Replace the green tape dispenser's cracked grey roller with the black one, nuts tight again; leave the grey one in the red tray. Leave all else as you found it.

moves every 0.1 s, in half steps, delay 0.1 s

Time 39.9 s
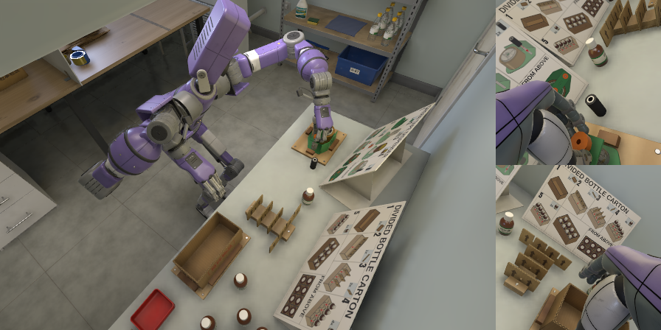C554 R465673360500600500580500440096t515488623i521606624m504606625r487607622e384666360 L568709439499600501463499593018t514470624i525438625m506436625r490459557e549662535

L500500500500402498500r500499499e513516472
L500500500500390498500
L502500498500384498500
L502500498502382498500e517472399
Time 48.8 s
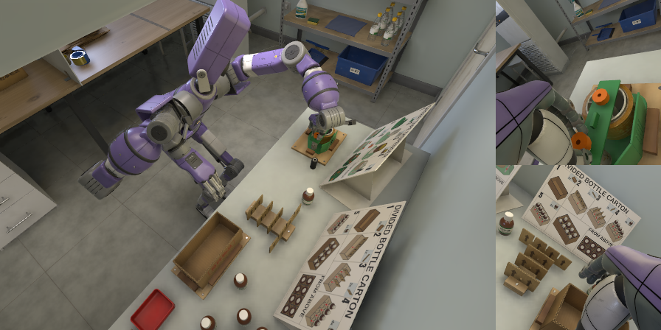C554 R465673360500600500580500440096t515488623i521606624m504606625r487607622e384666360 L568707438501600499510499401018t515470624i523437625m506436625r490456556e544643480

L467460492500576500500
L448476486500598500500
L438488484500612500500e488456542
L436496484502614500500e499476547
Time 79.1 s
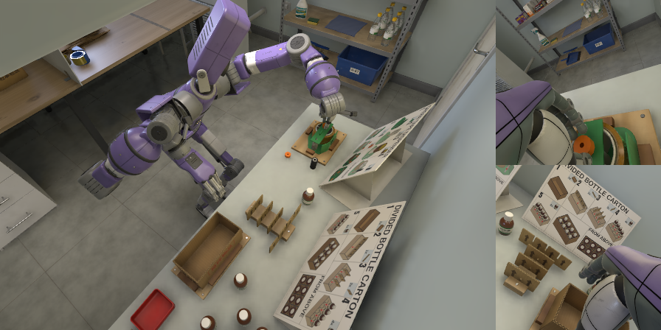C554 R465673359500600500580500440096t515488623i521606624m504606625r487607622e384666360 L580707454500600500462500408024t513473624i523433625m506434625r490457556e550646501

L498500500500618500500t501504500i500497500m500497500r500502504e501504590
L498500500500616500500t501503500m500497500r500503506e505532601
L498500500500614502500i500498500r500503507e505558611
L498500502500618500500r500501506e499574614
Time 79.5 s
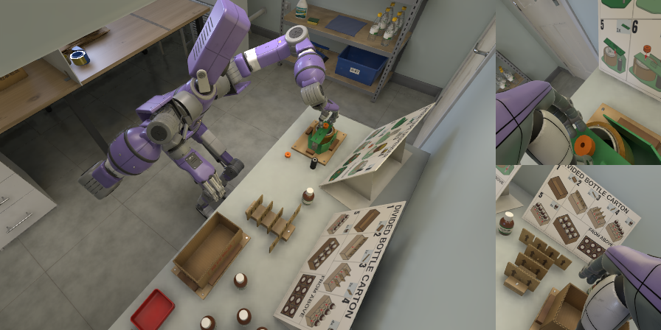C554 R465673360500600500580500440096t515488623i521606624m504606625r487607622e384666360 L580707454500600500405500468031t514476624i523430625m506430625r490460562e550651521

L500502502498616500500
L502500502498616500500
L500500502500614502500r500500501
L500502502500610502500
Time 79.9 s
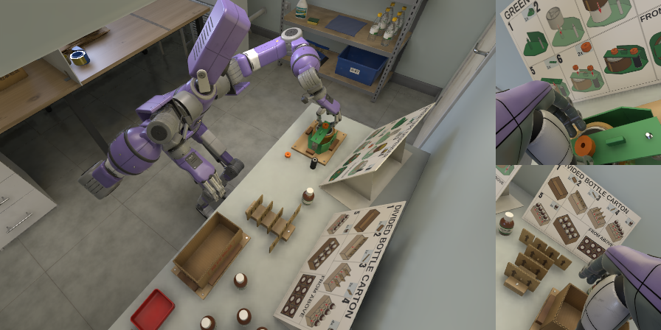C554 R465673360500600500580500440096t515488623i521606624m504606625r487607622e384666360 L580707454500600501413499550032t514477624i523429625m506430625r490460565e546663541

L502500502498602502500e483518535
L502500502498596502500
L502500500498596502500
L502502500500600502500
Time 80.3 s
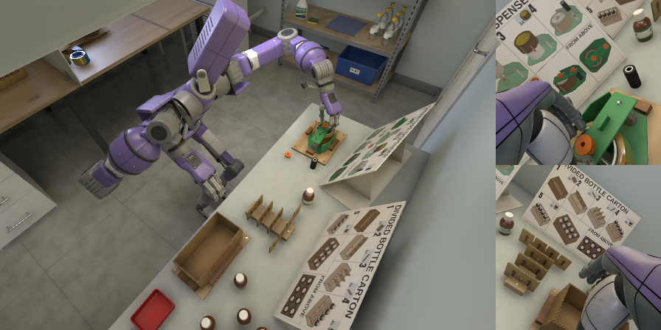C554 R465673360500600500580500440096t515488623i521606624m504606625r487607622e384666360 L580707455501600501469500595032t514477624i523429625m506430625r490460566e544666546

L502502498500604502500
L502500498500610502500
L502500498500614502500
L500500500500616502500
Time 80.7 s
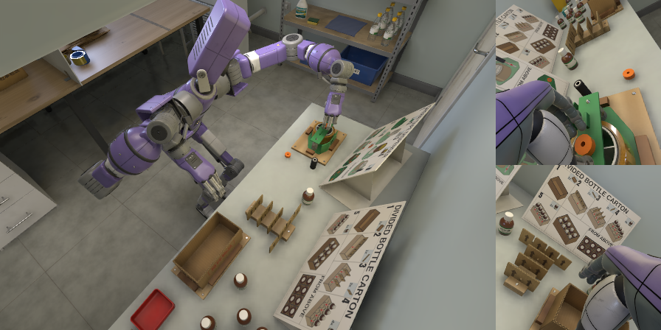C554 R465673360500600500580500440096t515488623i521606624m504606625r487607622e384666360 L580707455500600500544500590032t514477624i523429625m506430625r490460566e550667533

L500502500502618500500e528494383
L498502498502614500500
L498500498502594500500
L500502500502574500500e503490421
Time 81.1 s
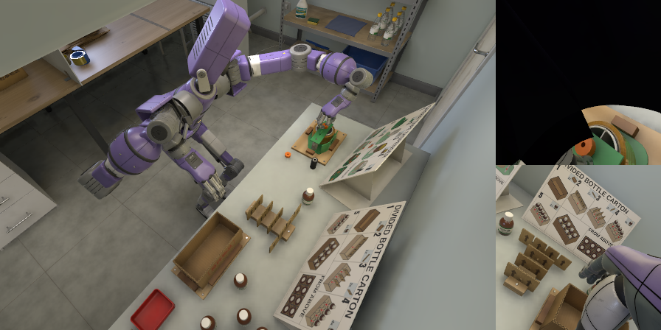C554 R465673359500600500580500440096t515488623i521606624m504606625r487607622e384666360 L580707454500600499595500533032t514477624i523429625m506430625r490460566e555667511

L500500500502566498500e499478433
L500504500502558498500e494464444
Re498498502 L500512500502544498500e492468458
L502516502502528498500e493484474
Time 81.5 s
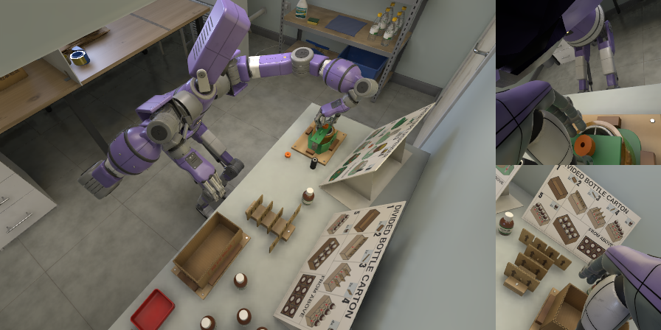C554 R465673360500600500580500440096t515488623i521606624m504606625r487607622e384666360 L580708454500600499600500492032t514477624i523429625m506430625r490460566e554661499

Le498496489
hold
hold
L500500500500496500500t501499500i500501500m500502500
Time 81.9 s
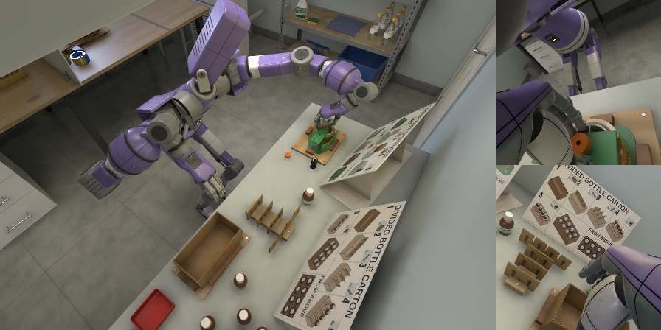C554 R465673360500600500580500440096t515488623i521606624m504606625r487607622e384666360 L580709455500600500599500487032t514477624i523429625m506430625r490460566e554661498

L500500498500492500500t501496500i500504500m500504500
Lm500504500
L500500500500494500500i500504500m500504500
L500500502500484500500t500497500i500504500m500504500
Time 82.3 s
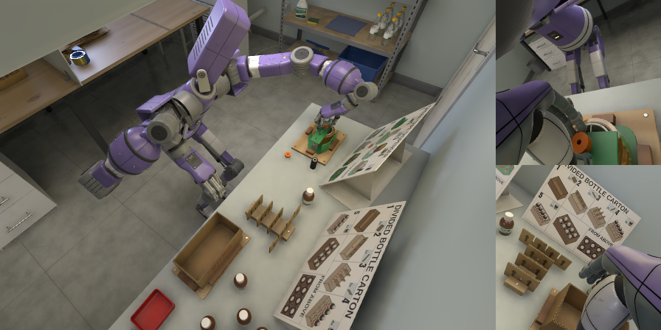C554 R465673360500600500580500440096t515488623i521606624m504606625r487607622e384666360 L580709455500600500600500491024t515473624i523433625m506434625r490460566e554661499

L500500502500466500500i500504500m500504500
L500500500500430500500t500501500i500501500m501500500e500498563
L500502500500398500500t501491498i500503499m500505498r500500499
L500500502500380500500t502481494i499508497m500509496r500500497e489492622
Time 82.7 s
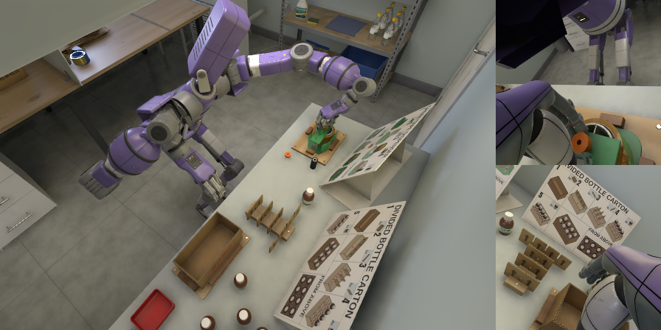C554 R465673360500600500580500440096t515488623i521606624m504606625r487607622e384666360 L580710455501600501593499536022t515472624i524436625m507435625r490460566e554661511

L500498502498380502500t503474491i498512496m499513494
L500500500498376500500r500500497
L500500498498378500500m499513494r500500497
L500498498496390499500
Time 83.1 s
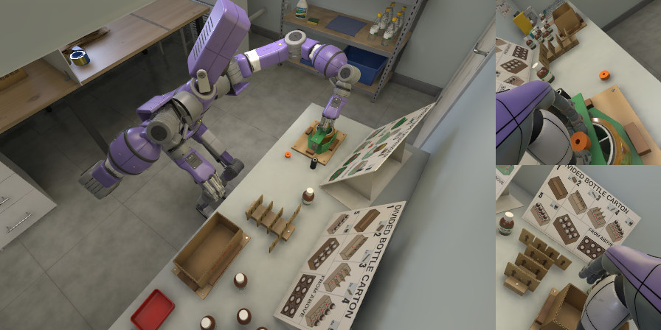C554 R465673360500600500580500440096t515488623i521606624m504606625r487607622e384666360 L580710455500600502533498594018t515470623i523437625m506436625r490460562e549661535

L500498500496398499500r500500497
L500500500498406500500e479514547
L500500500500408500500m499513495r500499497e488526532
L500500500500406500500e497528516
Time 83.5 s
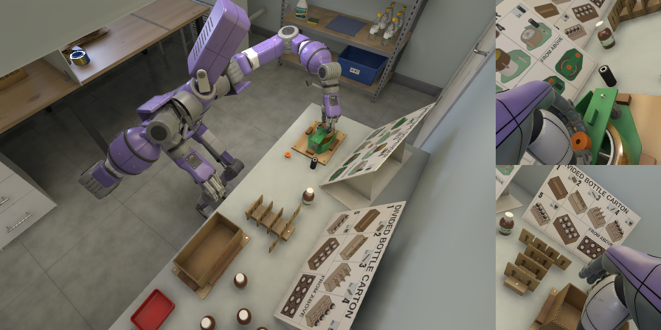C554 R465673360500600500580500440096t515488623i521606624m504606625r487607622e384666360 L580710455500600501465499594018t515470623i523437625m506436625r490460558e544663546

L500500500500402500500e507524495
L502500498498396500500r500499499
L502500498498392500500
L502500498500384500500
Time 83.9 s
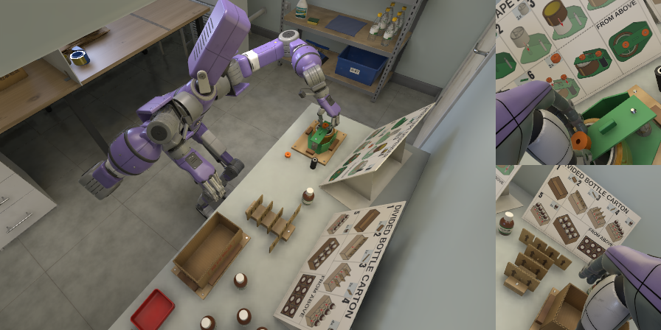C554 R465673360500600500580500440096t515488623i521606624m504606625r487607622e384667360 L580710454499600500411500546018t516470623i523437625m505436625r490458557e547665541

L502500498502380500500t501477491m500512495r499499499
L502500498502380500500e530474394
L502500500502380498500e521470388
L500500500502380500500e509454390
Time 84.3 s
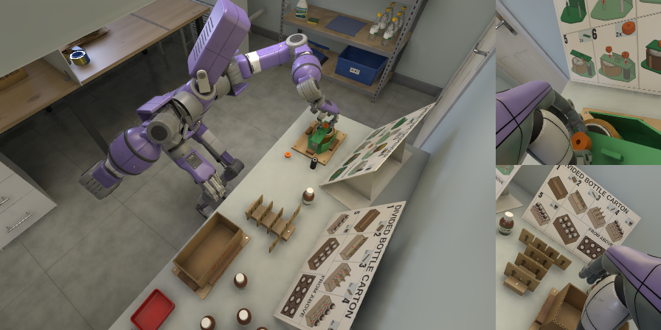C554 R465673360500600500580500440096t515488623i521606624m504606625r487607622e384666360 L580709454500600499407499463018t515470623i523437625m506437625r489457556e553660521

L500500500502378500500e497448396
L502500500502378500500e488448402
L502500500502380500500e485462410
L502500500502380500500e488488422
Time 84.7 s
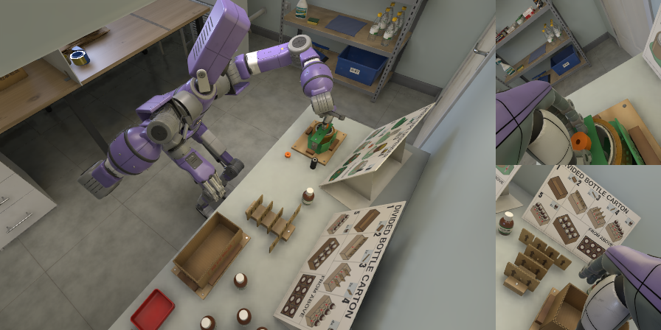C554 R465673360500600500580500440096t515488623i521606624m504606625r487607622e384666360 L580710454500600500469500405018t515470623i523437625m506436625r489457556e551650500

L500498500500406500500e492496446
L500500500500454500500
hold
hold
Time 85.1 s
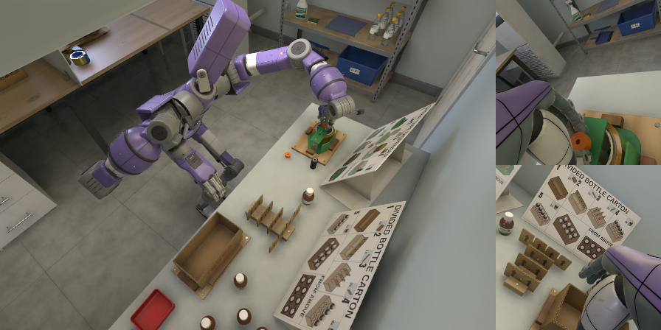C554 R465673360500600500580500440096t515488623i521606624m504606625r487607622e384666360 L580709454500600500512500401018t515470623i523437625m506436625r489457556e550650493

hold
L500500500500506500500t500488497i499506499m500506498
L500498500500512500500t500501500i500501500m500501500
L500490500500522500500i500499500m500499500
L500484500500536500500t500501500i500499500m500498500
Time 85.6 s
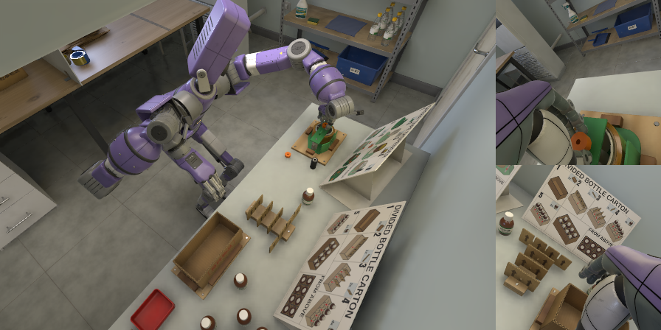C554 R465673360500600500580500440096t515488623i521606624m504606625r487607622e384666360 L580709454500600500506500400021t515472624i523436625m506436625r489457556e550649494

L500486500500570500500t500501500i500498500m500498500
L500492500498600500500t500502500i500497500m500497500e495472558
L500496500498612500500t500504500i500495500m500496500r500501504
L498498502500618500500r500501505e501502590
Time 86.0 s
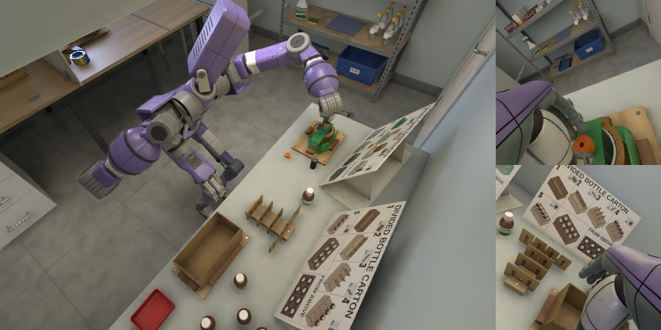C554 R465673360500600500580500440096t515488623i521606624m504606625r487607622e384666360 L580707454500600500452500412025t515474624i523433625m506432625r489457556e549645505

L498500500500616500500r501501505e507534603
L498500500498616500500t500501501m501499500r501501505e507564611
L500500502498618500500t500501501r500501505e498574616
L502500502500618500500r500501504
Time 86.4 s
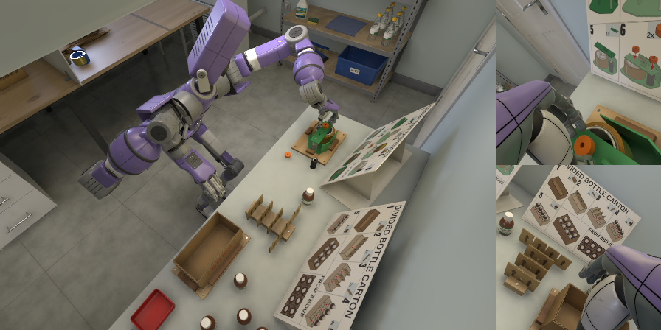C554 R465673360500600500580500440096t515488623i521606624m504606625r487607622e384666360 L580707454500600500403500477032t515477624i523430625m506430626r490459563e550655527

L500500502500618500500
L500502502500614502500
L500502502498608502500
L502502502498602502500
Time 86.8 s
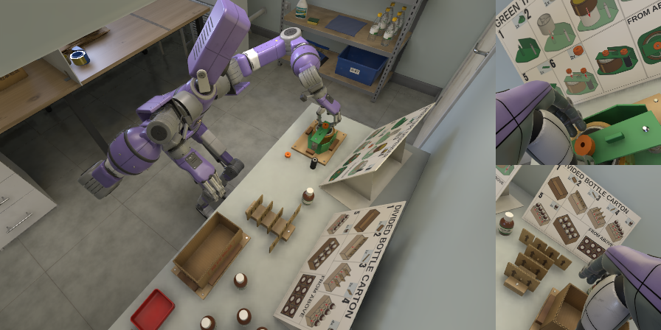C554 R465673360500600500580500440096t515488623i521606624m504606625r487607622e384666360 L580707454500600501418499557032t515477625i523430625m507429626r490460566e545664544

L502500500498600502500
L504500501498598502500
L504500501500598502500
L502500500500602502500
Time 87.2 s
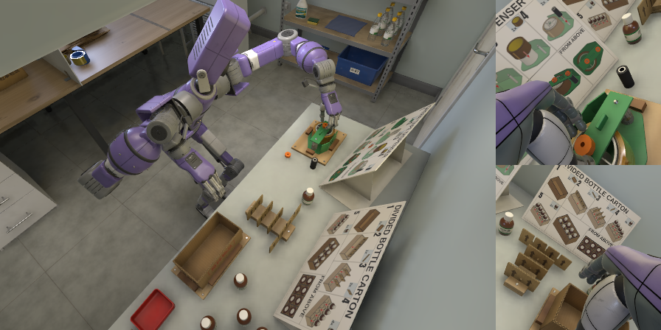C554 R465673360500600500580500440096t515488623i521606624m504606625r487607622e384666360 L580707455501600501476500597032t515477625i523430625m507429626r490460566e545667544

L500502500500606502500
L500502498500612502500
L500500498500614502500e536498395
L500500498500618500500e530490384
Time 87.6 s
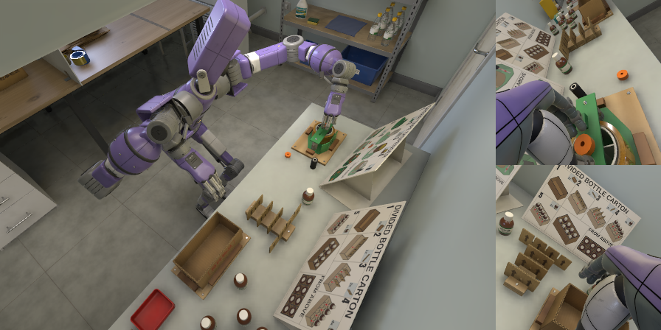C554 R465673360500600500580500440096t515488623i521606624m504606625r487607622e384666360 L580707455500600500551500586032t515477625i523430625m507429626r490460566e552668528

L500500500500616500500
L500502500502596500500e512488394
L500500498504574501500
L500500500504564499500e497482432
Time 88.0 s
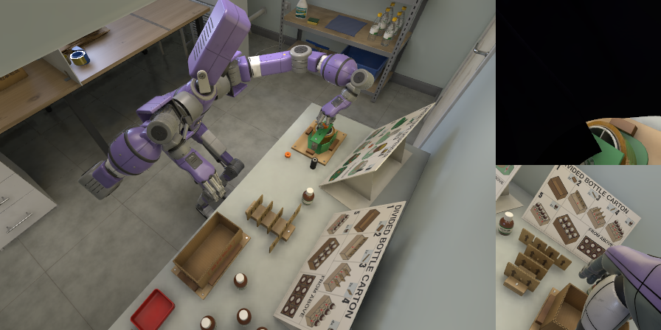C554 R465673360500600500580500440096t515488623i521606624m504606625r487607622e384666360 L580707454499600499596501529032t515477625i523430625m507429626r490460566e555666507

L500506500502558498500e494470444
L500510500502546498500e493468460
Re502500500 L500514500502532498500e493480472
L500512500e497490483
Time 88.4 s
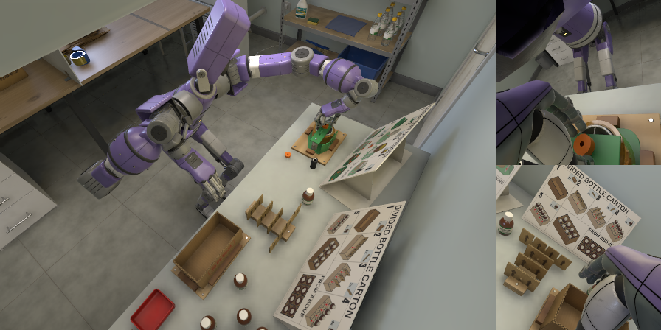C554 R465673360500600500580500440096t515488623i521606624m504606625r487607622e384666360 L580708455500600500600500491032t515477625i523430625m507429626r490460566e554661498

Le499494494
L502500502500500500500
hold
L500500500
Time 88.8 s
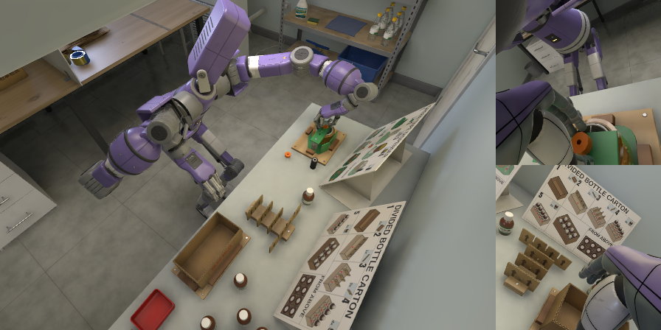C554 R465673360500600500580500440096t515488623i521606624m504606625r487607622e384666360 L580709455500600500599500487032t515477625i523430625m507429626r490460566e554660498

hold
hold
hold
L498500498
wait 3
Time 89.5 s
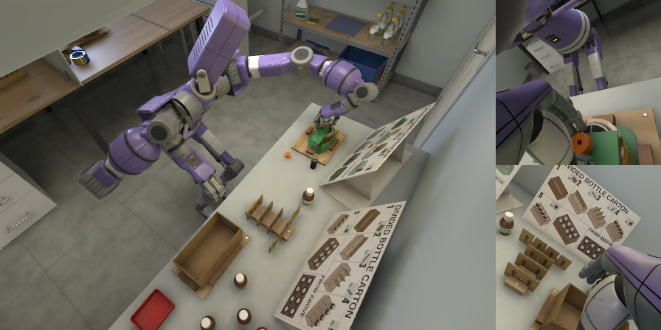C554 R465673360500600500580500440096t515488623i521606624m504606625r487607622e384666360 L580709454500600500599500487032t515477625i523430625m507429626r490460566e554660498

L502500502500496500500t500495500i500503500m500504500
L502500502500492500500t500494500i500504500m500506500
L502500502t500494500i500504500
L500500500500496500500t500495500i500504500m500505500
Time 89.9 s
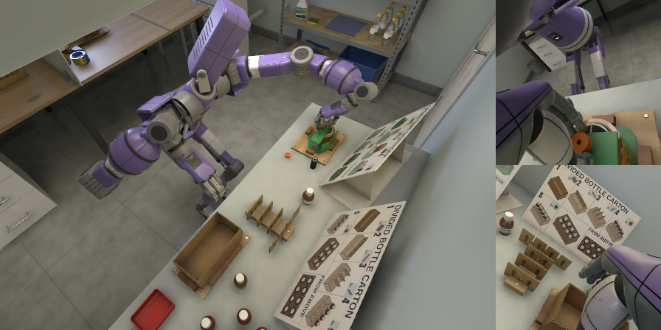C554 R465673360500600500580500440096t515488623i521606624m504606625r487607622e384666360 L580709455500600500600500491023t515472625i523434625m507434626r490460566e554661498

L500500500500484500500t500500499i500504500m500501499
L500500500500464500500t501492497i500503499m499505498
L500500502500430498500t502482494i499506498m499509496r500500497
L500500502500400498500t503479493i499507497m499510496e497496603
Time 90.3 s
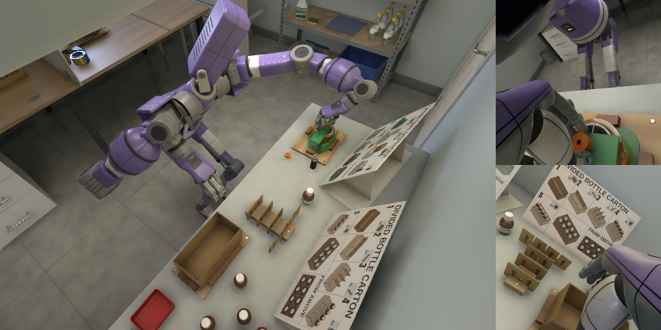C554 R465673360500600500580500440096t515488623i521606624m504606625r487607622e384666360 L580709455501600501599499517019t515470624i524436625m506436625r490460565e554661505

L500498502498382500500t503478493i499509497m500511496r500500497
L500500500498380502500t503477492i498510497m500512495r500500497
L500500500498378500500t503474490i498511496m500513494
L500498500498382500500r500500497
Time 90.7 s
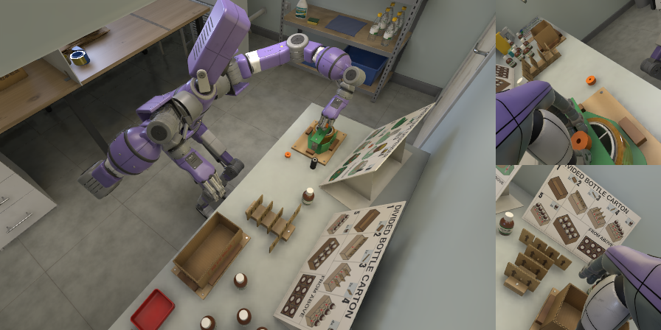C554 R465673360500600500580500440096t515488623i521606624m504606625r487607622e384666360 L580709455500600502551498586018t515469624i524436625m506436625r490460561e550661530

L500498500498392500500i498512496r500499497
L498500500498402500500m499513495
L498500500498408500500e477508548
L498500500498406500500r500499498e485518534
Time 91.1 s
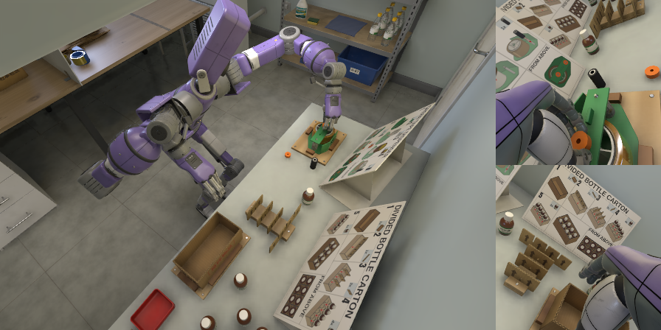C554 R465673360500600500580500440096t515488623i521606624m504606625r487607622e384666360 L580709455500600501481499598018t515469624i523436624m506436625r490459558e544662544

L500500498498406500500e497526514
L500500498500404500500e509526494
L502500498500398500500
L502500498500390500500
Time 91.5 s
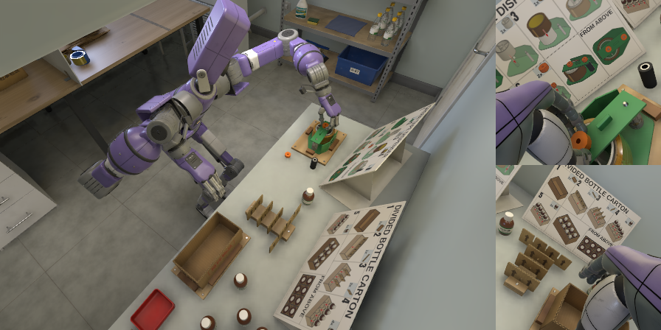C554 R465673360500600500580500440096t515488623i521606624m504606625r487607622e384666360 L580709455499600500422499563018t515469624i523436625m506436625r490458556e545666544

L502500498500384500500
L502500498502382500500
L502500498502380500500e529468391
L502500500502378498500e521466388
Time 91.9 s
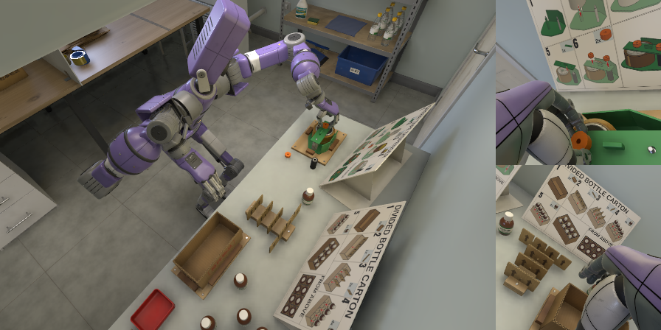C554 R465673360500600500580500440096t515488623i521606624m504606625r487607622e384666360 L580709454499600499401499484018t515469624i523436624m506436625r490458556e552662527

L502500500504380501500e509454390
L502502500504378501500e497444387
L502500502504376501500e488448400
L502500502502378500500e485462408
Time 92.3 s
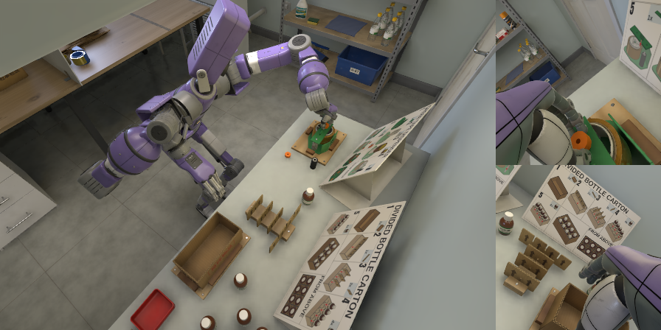C554 R465673360500600500580500440096t515488623i521606624m504606625r487607622e384666360 L580709454500600499448499415018t515469624i523436624m506436625r490458556e552652505

L502500502502376500500e487482420
L502498502502406500500
L500496502502450502500e495500475
L500492502
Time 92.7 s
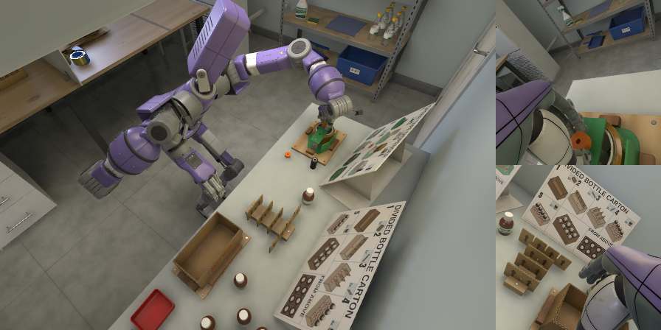C554 R465673360500600500580500440096t515488623i521606624m504606625r487607622e384666360 L580709454500600500511500401018t515469624i523436624m506436625r490458556e550650494

L500488500
L500490500
L500496500500500500500t501482494i499508498m500509496r500499499
L500498500t501483495
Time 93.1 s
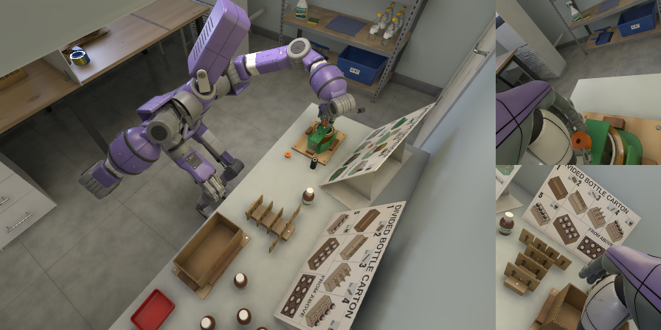C554 R465673360500600500580500440096t515488623i521606624m504606625r487607622e384666360 L580707454500600500511500401018t515469624i523436625m506436625r490458556e550649493

hold
hold
L500476508500520500500e493476515
L501456518500546500500e489458539
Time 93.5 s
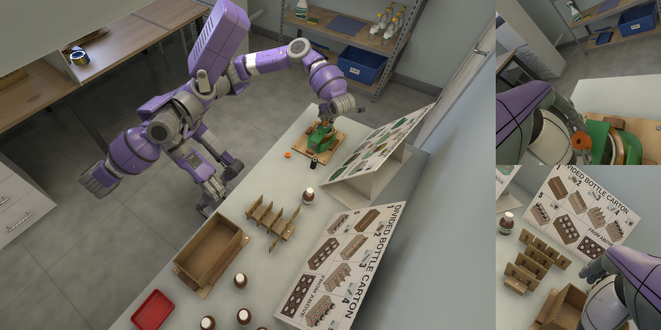C554 R465673360500600500580500440096t515488623i521606624m504606625r487607622e384666360 L580706455500600500506500400018t515470624i523436625m506436625r490457555e549647494

L500458545500576500500t502481493
L499478567500598502500t502478492i498510497m500511496
L501492582500612502500t502475491i498511496m500512495e496516660
L501498582500614502500i498512496m500513495e493562674
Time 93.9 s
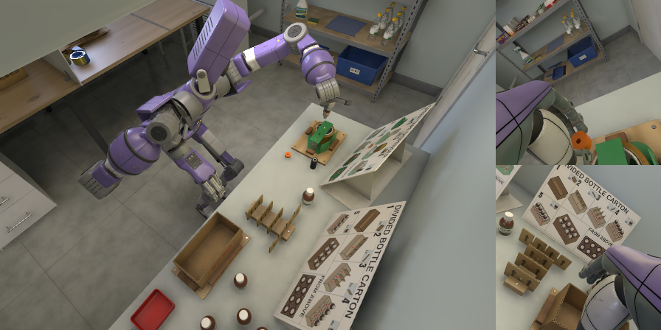C554 R465673360500600500580500440096t515488623i521606624m504606625r487607622e384666360 L580700467499600500444500417018t515469624i523436625m506436625r490457555e548644518

L501502582500614500500e481602676
L501504582500612500500t502475490e457618671
L501512582500612500500e431616660
L503520582500612500500e404598642
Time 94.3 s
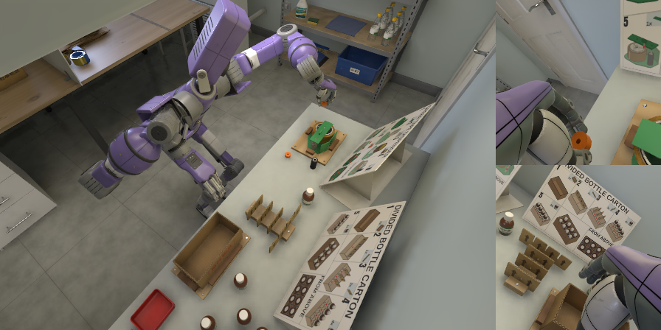C554 R465673360500600500580500440096t515488623i521606624m504606625r487607622e384666360 L580701484499600500401499485018t515469624i523436625m506436625r490457555e539666553

L503536570500608500500e399576613
L500550555498604500500e409554584
L500572535498580500500e435532553
L501590516498550500500
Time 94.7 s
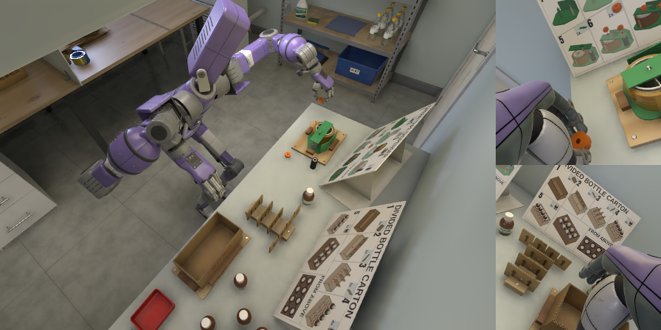C554 R465673360500600500580500440096t515488623i521606624m504606625r487607622e383666360 L581710496500600500415500552018t514469624i523436625m506436625r490457555e521678571

L501592504500524502500
L500576498
L500556500
L500536500t502481494i499510497m500511496
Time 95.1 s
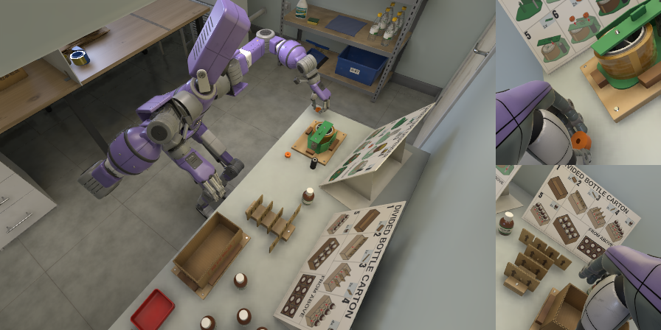C554 R465673360500600500580500440096t515488623i521606624m504606625r487607622e384666360 L581727496500600500421499561018t514469624i523436625m506436625r490457555e519678573

L500516500t501484495i499508497m500510496
hold
hold
L500500500t502483494m500509496
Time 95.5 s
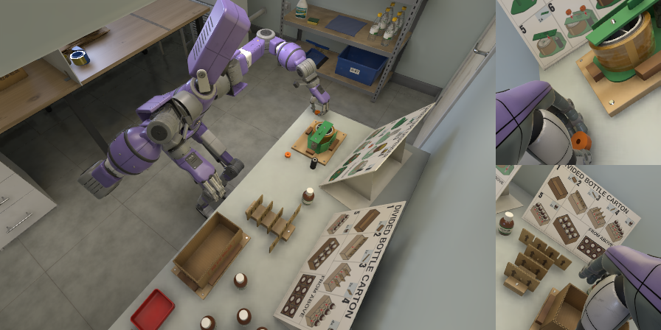C554 R465673360500600500580500440096t515488623i521606624m504606625r487607622e384666360 L581729496500600500421499561018t514469624i523436624m506436625r490457555e519678573

hold
hold
hold
L502500500
hold
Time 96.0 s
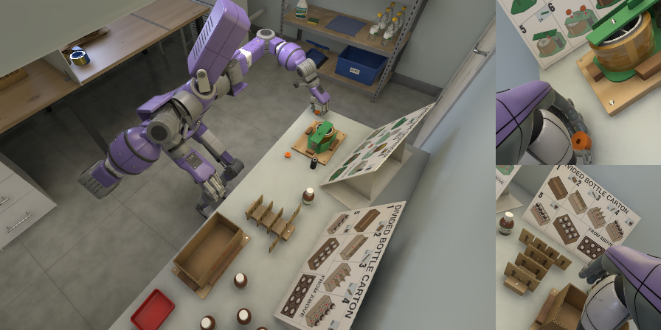C554 R465673360500600500580500440096t515488623i521606624m504606625r487607622e384666360 L581729496500600500421499561018t515470624i523436624m506436625r490457555e519678573

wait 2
Lt501489497i499505499m500506498
L500502502t500498500i500501500m500501500
Lt500501500i500499500m500499500
Lt500501500i500499500m500498500
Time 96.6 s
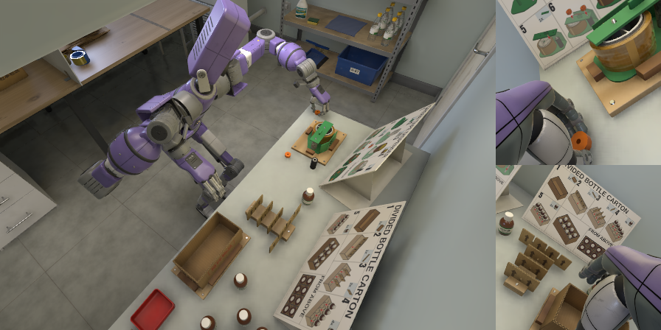C554 R465673360500600500580500440096t515488623i521606624m504606625r487607622e384666360 L581729496500600500421500561020t515471624i524435625m506435625r490457555e519678573

Lt500502500i500498500m500498500
L500498500t500502500i500497500m500498500
L500480500t500503500i500496500m500497500
L500458498t500503500m500497500r500501503
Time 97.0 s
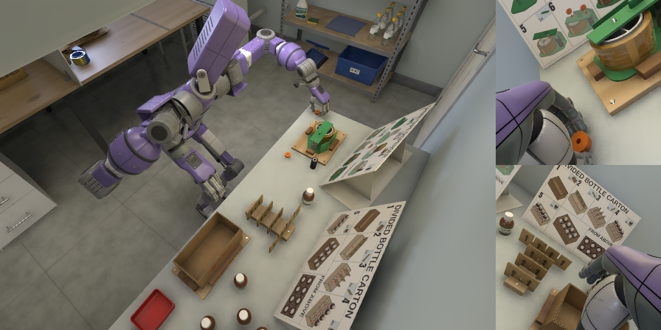C554 R465673360500600500580500440096t515488623i521606624m504606625r487607622e384666360 L581727496499600500421499561026t514473624i524432625m506432625r490457555e519678573

L500426498t500503500i500499500r500502506
L499404496r500503507
L496402477i500500501r500502506
L493414450r500500504
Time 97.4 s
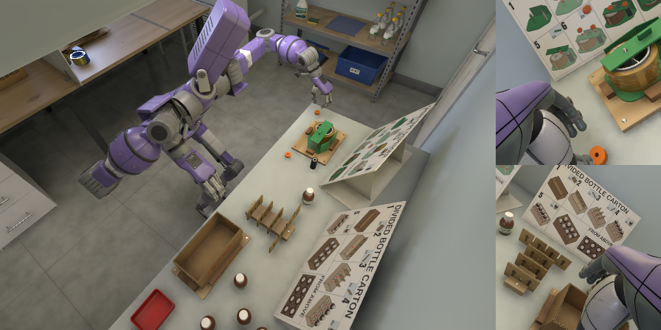C554 R465673360500600500580500440096t515488623i521606624m504606625r487607622e384666360 L581710495500600500420500561031t514476624i524430625m506430625r490460563e521677571

L489440417i500499500r500500503
L485470395t501501500
L483492385
Re500500502 L484496383e566466423
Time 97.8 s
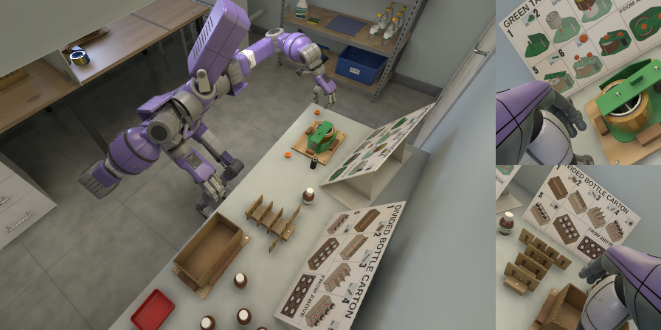C554 R465673360500600500580500440096t515488623i521606624m504606625r487607622e384666360 L578702475499600500421499561032t515477624i524430625m506430625r490460566e535671559

L483500385e558462419
L484498391
L485502406
L490500425
